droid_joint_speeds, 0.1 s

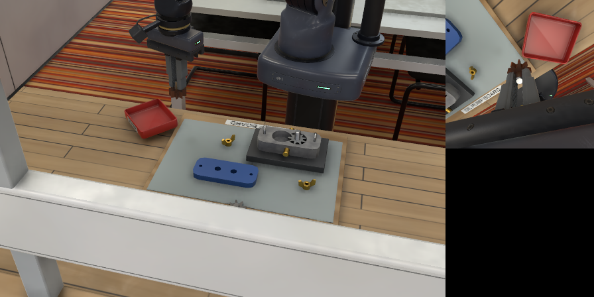R joints 22 33 82 0 64 -10, 493 -170 970, 0 0 -100, -20 -98 0, 11. Torso joints 489. Camera 1337 273 1544, -73 -29 -62, -37 93 0

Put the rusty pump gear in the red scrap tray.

[0.43, 0.34, -0.30, 0.03, -0.03, -0.04, 1.00, 0.000]
